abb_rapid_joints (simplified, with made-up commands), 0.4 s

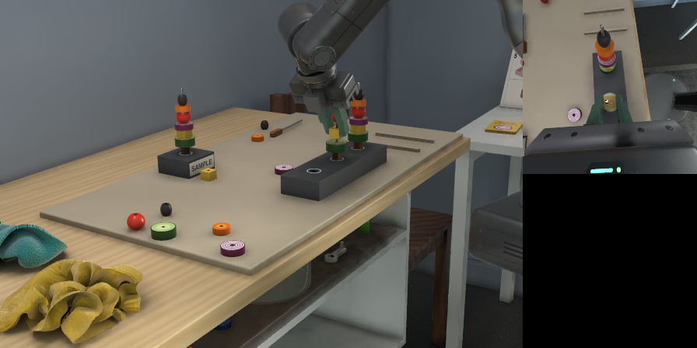R joints -42 36 102 -32 59 -45, 459 147 110, 15 -48 -87, -95 -30 0, 21. Torso joints 477. Base. Camera -524 1080 461, 75 -58 -31, -62 -79 -3
MoveAbsJ [-41.8,36.1,102.4,-31.8,59.2,-44.7], v10, fine, tool0;
g_MoveTo 20.9;
Set_torso [477.4];
Set_base [0.0,0.0,0.0];

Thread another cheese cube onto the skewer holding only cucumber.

MoveAbsJ [-41.7,37.2,102.7,-32.2,58.0,-43.9], v30, fine, tool0;
g_MoveTo 32.9;
Set_base [-0.1,0.2,0.0];
